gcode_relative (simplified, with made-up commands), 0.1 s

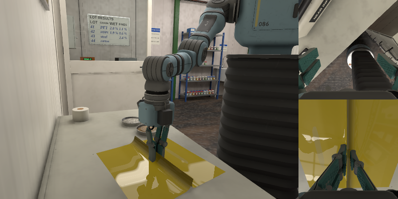R 500 -306 18, 0 0 -100, 82 -57 0, 7. L 551 212 200, 0 0 -100, 0 -100 0, 120. Camera 931 -146 275, -90 -38 -22, -39 92 2

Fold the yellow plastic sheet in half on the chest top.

G4 P0
